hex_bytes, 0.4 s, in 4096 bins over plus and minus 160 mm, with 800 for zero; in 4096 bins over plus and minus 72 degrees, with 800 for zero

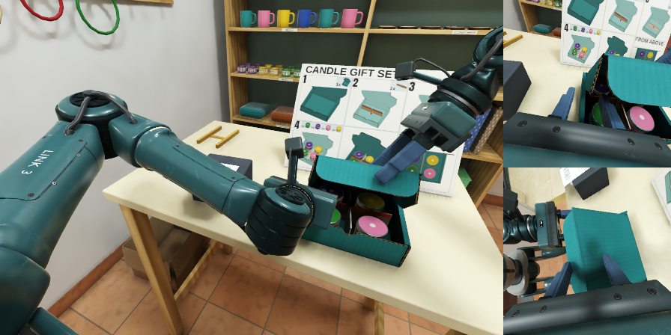R 219 211 331, -56 83 -3, 36 27 89, 57. L 110 283 365, 39 43 82, 89 4 -45, 45. Base. Head 25 32. Camera 370, 0 53 85, 100 0 0

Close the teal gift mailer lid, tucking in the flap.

8008008008008008007AB8A255467179D66980896B800800800800800
